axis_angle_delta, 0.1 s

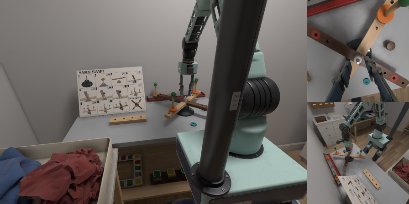R 516 -13 134, 0 0 -100, 0 -100 0, 39. Base. Camera -299 287 487, 89 -11 -44, -14 -99 -3

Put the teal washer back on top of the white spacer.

position: -2.4 -0.1 1.6; rotation: -0.15 0.99 -0.02 0.3; gripper: 4.0
base: 0.0 0.0 0.0
